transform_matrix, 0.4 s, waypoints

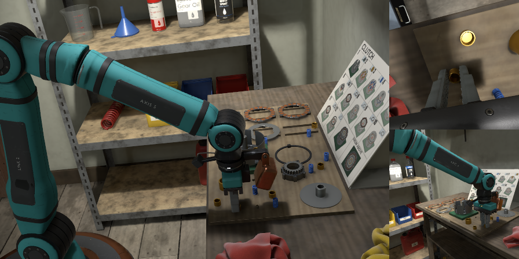R 604 -209 31, 0 0 -100, 23 97 0, 18. Camera 402 -1146 793, 12 87 -48, 97 -20 -13
matrix: -0.973 0.231 -0.001 0.604 0.231 0.973 0.003 -0.209 0.002 0.003 -1.000 0.031; gripper: 0.018

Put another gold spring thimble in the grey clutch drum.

matrix: -0.973 0.232 -0.006 0.615 0.232 0.973 -0.002 -0.171 0.005 -0.003 -1.000 0.063; gripper: 0.014
